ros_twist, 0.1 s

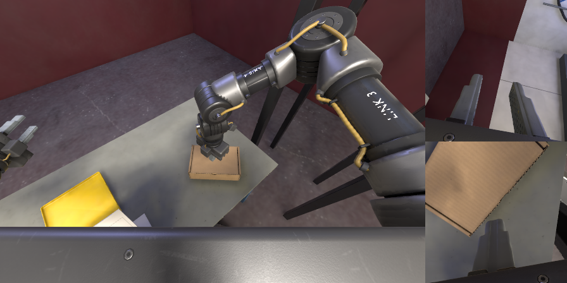R 418 1 213, 0 0 -100, -64 -77 0, 0. L 435 571 393, 99 9 -10, 10 1 99, 34. Base. Head 0 56. Camera 124 1 763, 56 0 -83, 0 -100 0

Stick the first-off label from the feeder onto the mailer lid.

right_twist: {linear: {x: 0.000, y: 0.000, z: 0.000}, angular: {x: 0.00, y: 0.00, z: 0.00}}
right_gripper: {position: 0.000}
left_twist: {linear: {x: -0.006, y: 0.005, z: -0.003}, angular: {x: 0.00, y: 0.00, z: 0.00}}
left_gripper: {position: 0.034}
cmd_vel: {linear: {x: -0.254, y: -0.002}, angular: {z: 0.15}}
head: {pan: 0.00, tilt: 0.00}
